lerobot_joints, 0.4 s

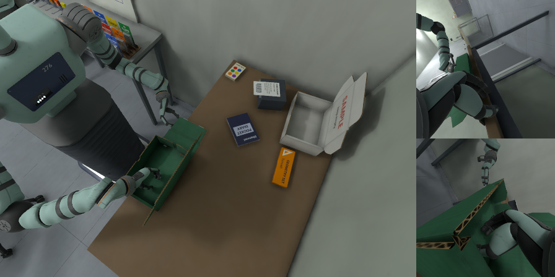R joints 50 36 -36 97 88 -73 -34, 537 -54 795, 36 9 -93, -7 100 7, 28, tips 10 19 104, 18 59 105, 4 60 106. L joints -10 16 3 118 90 -48 -121, 436 225 747, 93 0 -37, -4 99 -10, 28, tips 13 -19 104, 18 -59 105, 4 -59 105. Torso joints 178. Base. Camera 806 -107 1574, -22 37 -90, 85 53 1
{"right_j1.pos": 49.7, "right_j2.pos": 35.6, "right_j3.pos": -35.6, "right_j4.pos": 97.4, "right_j5.pos": 88.0, "right_j6.pos": -72.6, "right_j7.pos": -33.6, "right_grip.pos": 35, "right_thumb_x.pos": 10.2, "right_thumb_y.pos": 19.0, "right_thumb_z.pos": 103.9, "right_index_x.pos": 17.7, "right_index_y.pos": 59.3, "right_index_z.pos": 104.9, "right_middle_x.pos": 3.8, "right_middle_y.pos": 59.8, "right_middle_z.pos": 105.6, "left_j1.pos": -9.6, "left_j2.pos": 16.0, "left_j3.pos": 3.4, "left_j4.pos": 118.5, "left_j5.pos": 89.5, "left_j6.pos": -48.3, "left_j7.pos": -121.3, "left_grip.pos": 35, "left_thumb_x.pos": 12.7, "left_thumb_y.pos": -18.9, "left_thumb_z.pos": 104.3, "left_index_x.pos": 17.7, "left_index_y.pos": -59.4, "left_index_z.pos": 105.0, "left_middle_x.pos": 3.5, "left_middle_y.pos": -59.4, "left_middle_z.pos": 105.3, "t1.pos": 177.8, "forward.pos": 0.0, "left.pos": 0.0, "turn_left.pos": 0.0}

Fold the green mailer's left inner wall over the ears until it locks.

{"right_j1.pos": 49.4, "right_j2.pos": 35.1, "right_j3.pos": -35.6, "right_j4.pos": 96.1, "right_j5.pos": 88.2, "right_j6.pos": -72.1, "right_j7.pos": -35.0, "right_grip.pos": 35, "right_thumb_x.pos": 15.3, "right_thumb_y.pos": 19.1, "right_thumb_z.pos": 105.0, "right_index_x.pos": 17.8, "right_index_y.pos": 59.7, "right_index_z.pos": 105.5, "right_middle_x.pos": 3.8, "right_middle_y.pos": 59.9, "right_middle_z.pos": 105.5, "left_j1.pos": -5.6, "left_j2.pos": 16.9, "left_j3.pos": 3.3, "left_j4.pos": 115.9, "left_j5.pos": 87.9, "left_j6.pos": -48.4, "left_j7.pos": -118.7, "left_grip.pos": 35, "left_thumb_x.pos": 12.7, "left_thumb_y.pos": -18.5, "left_thumb_z.pos": 104.5, "left_index_x.pos": 17.7, "left_index_y.pos": -59.5, "left_index_z.pos": 105.0, "left_middle_x.pos": 3.5, "left_middle_y.pos": -59.5, "left_middle_z.pos": 105.3, "t1.pos": 177.0, "forward.pos": 0.1, "left.pos": 0.1, "turn_left.pos": 0.0}
